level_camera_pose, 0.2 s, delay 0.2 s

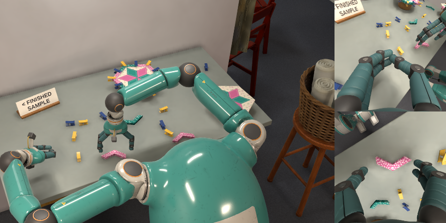R -139 1327 1253, -1 100 0, -100 -1 -6, 102, tips 0 -60 145, 12 59 147, -12 59 147. L -377 1263 1162, 31 57 76, 95 -13 -29, 0, tips 0 6 144, 12 -3 146, -12 -3 146. Base. Camera 2182, 3 67 74, 100 -5 0
R465832563499600500400499494102t500500500i500500500m500500500 L406816541531557576595487471000t500500500i500500500m500500500 B500500500

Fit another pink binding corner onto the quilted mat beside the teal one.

R464837563500600499400500492102 Lt500499499i500500499m500501499
